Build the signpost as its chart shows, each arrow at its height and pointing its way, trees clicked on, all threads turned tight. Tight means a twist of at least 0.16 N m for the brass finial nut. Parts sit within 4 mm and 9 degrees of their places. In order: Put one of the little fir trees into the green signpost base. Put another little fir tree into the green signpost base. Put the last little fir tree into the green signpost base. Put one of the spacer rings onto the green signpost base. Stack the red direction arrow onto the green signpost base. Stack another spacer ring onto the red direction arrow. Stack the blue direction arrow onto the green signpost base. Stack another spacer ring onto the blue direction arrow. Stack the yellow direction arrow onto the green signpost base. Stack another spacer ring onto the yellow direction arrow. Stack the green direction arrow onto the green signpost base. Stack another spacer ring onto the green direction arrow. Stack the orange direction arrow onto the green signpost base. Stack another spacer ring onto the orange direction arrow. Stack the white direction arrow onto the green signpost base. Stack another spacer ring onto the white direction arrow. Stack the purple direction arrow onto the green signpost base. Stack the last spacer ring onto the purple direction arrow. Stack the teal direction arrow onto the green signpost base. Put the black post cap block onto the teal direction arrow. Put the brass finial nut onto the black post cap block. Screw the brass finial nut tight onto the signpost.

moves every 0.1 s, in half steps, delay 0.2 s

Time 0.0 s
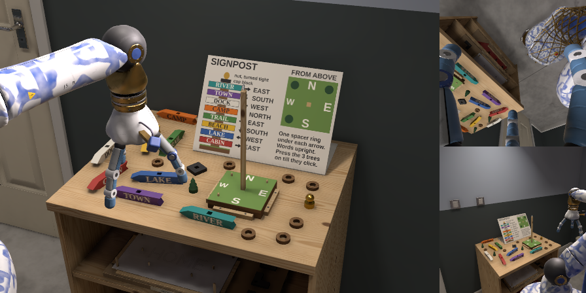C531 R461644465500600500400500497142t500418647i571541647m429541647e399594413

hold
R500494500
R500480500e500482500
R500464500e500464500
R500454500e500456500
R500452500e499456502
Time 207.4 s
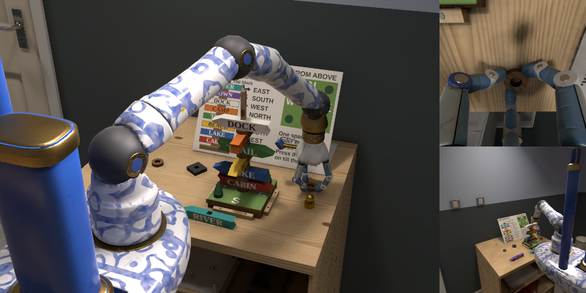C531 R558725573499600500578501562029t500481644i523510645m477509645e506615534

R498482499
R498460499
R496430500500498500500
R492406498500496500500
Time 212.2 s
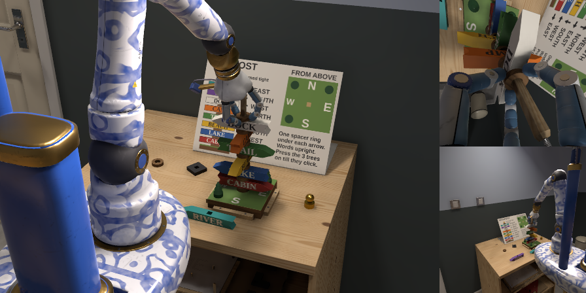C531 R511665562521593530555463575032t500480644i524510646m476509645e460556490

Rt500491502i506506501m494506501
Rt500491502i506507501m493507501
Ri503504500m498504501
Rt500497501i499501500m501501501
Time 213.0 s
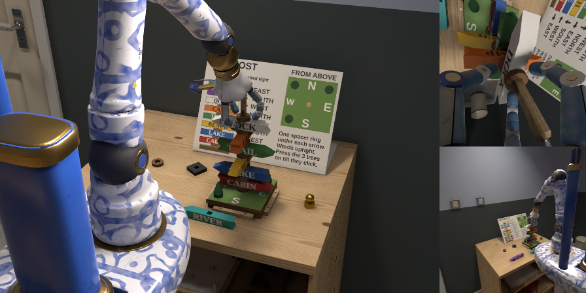C531 R511665562521593530555463575050t500468647i529517646m471516647e460556490

R439484470497500501500t500498500i502501500m498501500
R419498484489496499500
R402512498483492497500t500498500
R397524508480492495500
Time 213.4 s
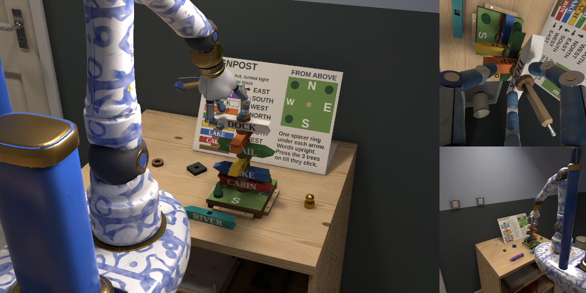C531 R500661556521593529555464576051t500466646i529517647m471516647e455555481

R400534515479492497500
R402546518478490499500
R404556519478490499500
R409560520478490499500
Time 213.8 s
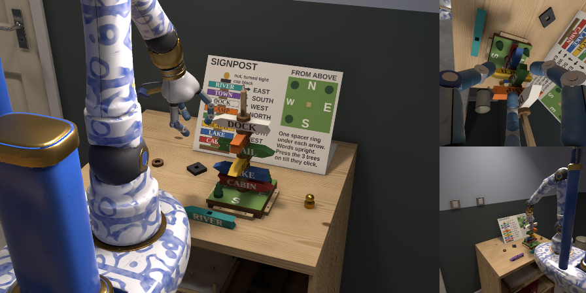C531 R478667558523596516548474584054t500465646i531518647m470517647e453555483

R413564520478490499500
R416568519478490499500e473536597
R418568520479490500500
R418568520479492500500
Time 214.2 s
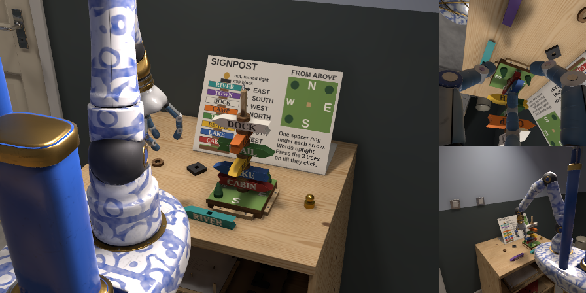C531 R458681561525597500542489590054t500465646i531518647m470517647e452559503

R420572519481492501500
R433574517485492503500
R449572513490494501500
R471562507
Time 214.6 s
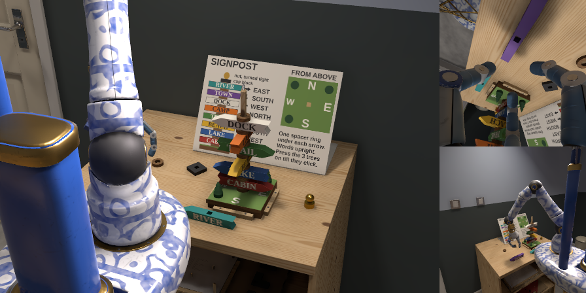C531 R440697565526596487536503593054t500465646i531518647m470517647e444571524

R490544501
R500522500
R500506500501500503500
hold
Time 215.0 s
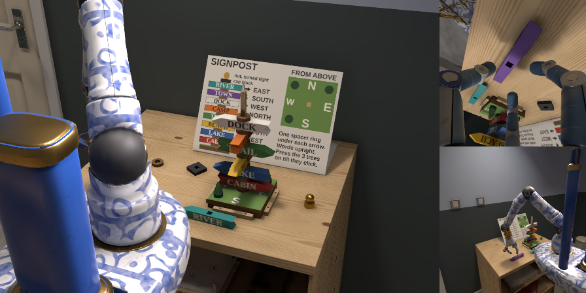C531 R435709566526595484534507594054t500465646i531518647m470517647e439581534

hold
R502512501
R503528499
R501540498
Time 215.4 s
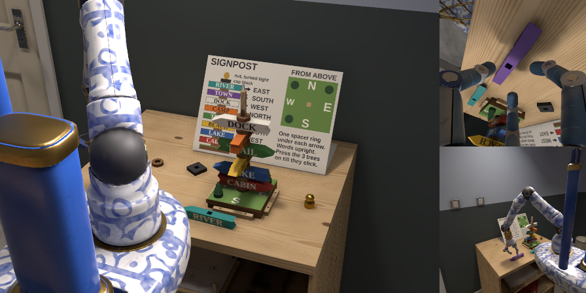C531 R435709566525595484534507594054t500465646i531518647m470517647e439581535

R500546500
R500540500
R500532500t500502500i498499500m503499500
R500522500t500508500i493496500m508496500
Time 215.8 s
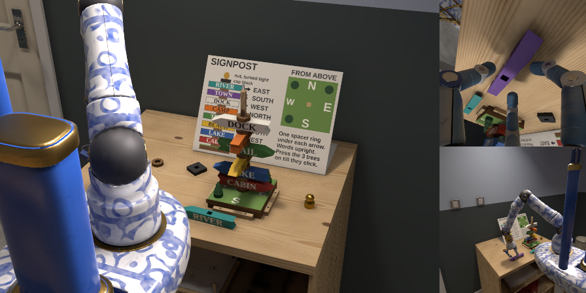C531 R435718566525595484534507594054t500465646i531518647m470517647e437587539

R500514500t500512500i490494500m511494500
R500508500t500512500i490494500m511494500
R500504500t500512500i489494500m512493499
R500504500t500499500i489494500m502498500
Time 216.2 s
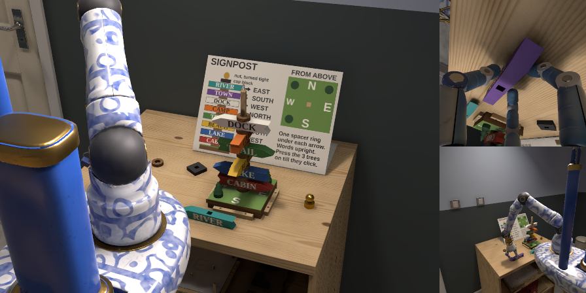C531 R435723566525595484534507594037t500474647i524514647m477513647e436591542

R500504500t500506497i494495497m506495496
R500504500t500517491i486489490m516488489
Rt500528485i479484482m526483481
Rt500529484i480483483m523482482
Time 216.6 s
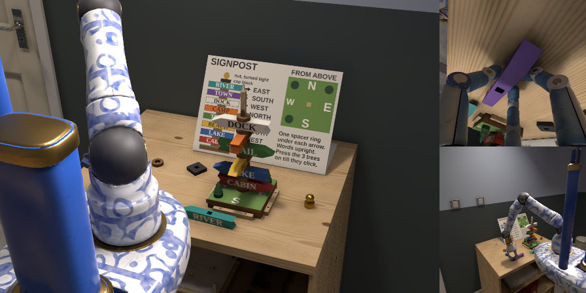C531 R435724566525595484534507594026t500475647i515511647m484511646e435591542

Rt500527486i481484485m520483484
Ri484484486m515483486
hold
R501496498m516483486
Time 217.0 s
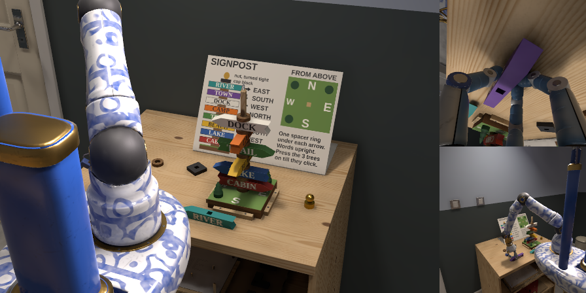C531 R435724566525595484534507594016t500477646i507511641m496511641e435591542

R501484498
R503466499
R507438499500494500500
R515414497499488502500
R522410494500478504500
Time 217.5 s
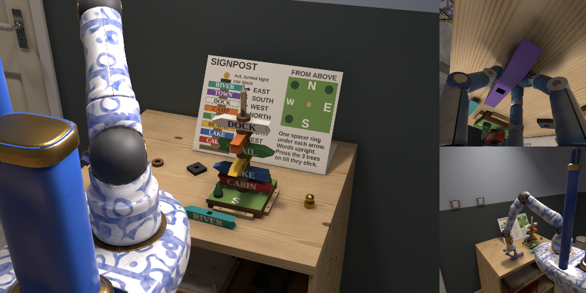C531 R435720566525596484534506594015t500477646i507510641m496510641e436589540

R527416492500468504500
R531420494500466504500
R532420495500466504500
R533418494498464503500
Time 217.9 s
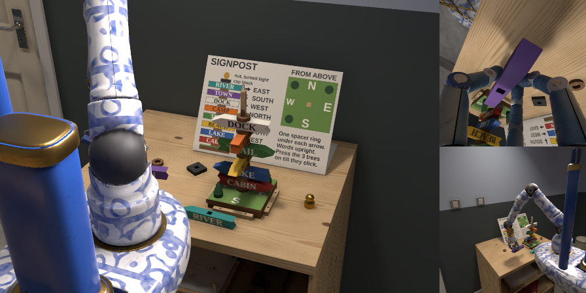C531 R439702565524596489518506598015t500477646i507510641m496510641e443575528

R533418494499464502500
R535422495501466503500
R537424496499466502500
R537422496500464500500
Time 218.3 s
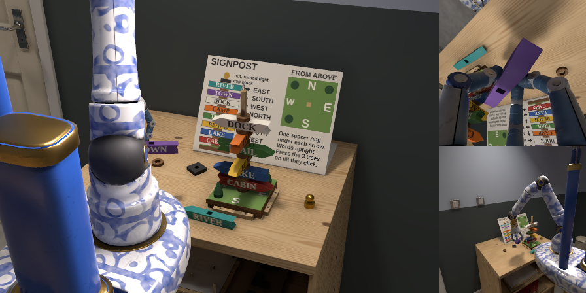C531 R447683564523597497490506599015t500477646i507510641m496510641e450564512

R537422496500464500500
R540422495500464500500
R541426496501466498500
R544426495501466498500
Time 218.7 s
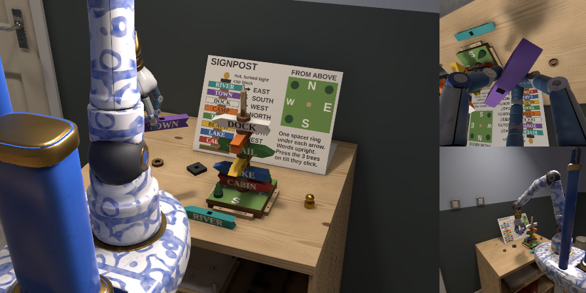C531 R455666563521598504463504593015t500477646i507510641m496511641e452557496

R549428495501464498500i484484486
R554432494502464497500
R559438492502464497500
R564444492500464496500
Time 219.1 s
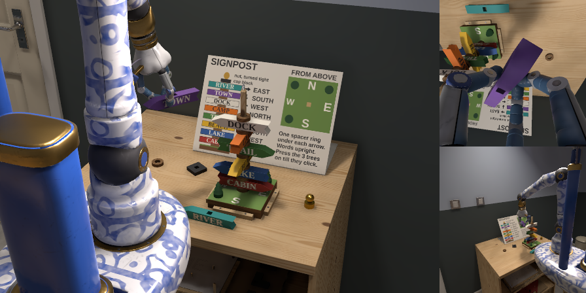C531 R464650563519598511440503580015t500477646i507510641m496511641e451555481

R568450493501466494500
R573456493501466494500
R577462490501466494500
R581470491503470495500
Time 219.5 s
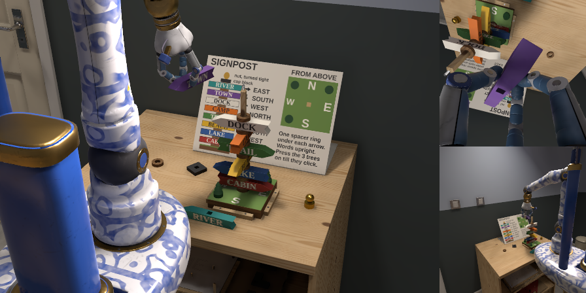C531 R478637561518597518420503560015t500477646i507510641m496511641e450554473

R578482489503478495500
R561496493502488497500
R540506495499496497500
R520506497
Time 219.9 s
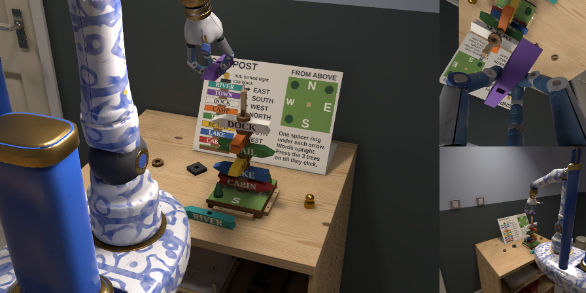C531 R495630559516596524409505541015t500477646i507510641m496511641e451555472

hold
hold
hold
hold
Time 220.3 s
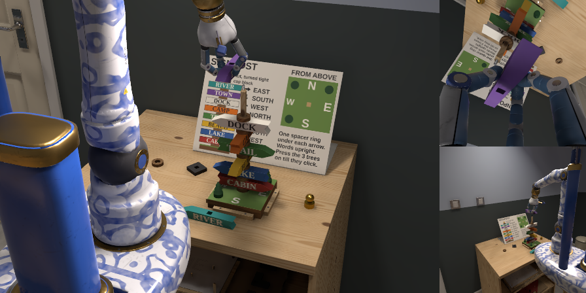C531 R501631559516596524408506540015t500477646i507510641m496511641e452554474

R513506501503500499500
R526514499
R531522497502502501500
R529524498
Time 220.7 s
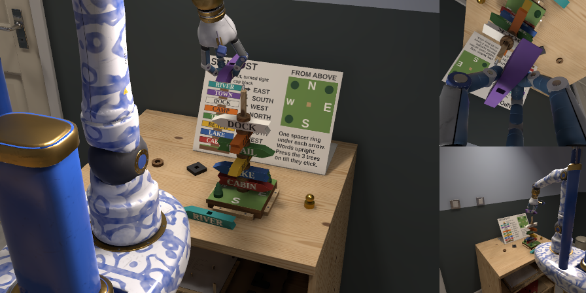C531 R502632559517595525408506540015t500477646i507510641m496511641e452554474

R517528498
R507530499
R502534501
R500538500
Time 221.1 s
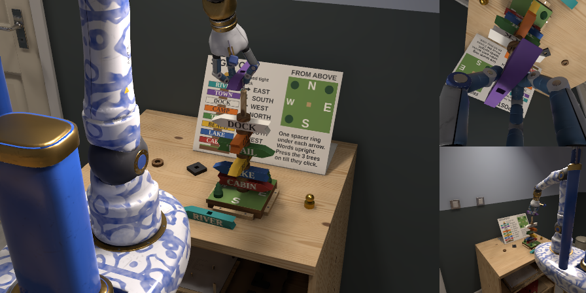C531 R508638559516595525409505540015t500477646i507510641m496511641e454555477

R500544500
R498550499
R500558500
R500562500t500521491i487489491m513488490
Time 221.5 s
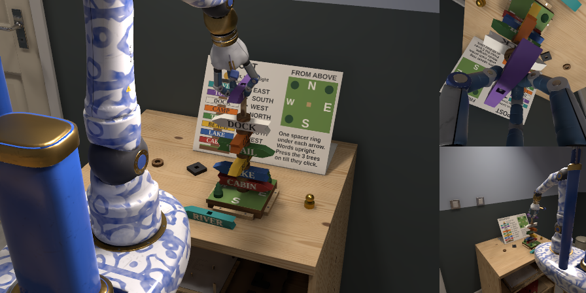C531 R508646559517595525409505541015t500477646i507510641m496511641e456555480

R500548500t500507497i495496497m504495497
R499528497t500499500i501500500m499500500
R498512499t500499500i501500500m499500500
Rt500499500i502501500m499501500
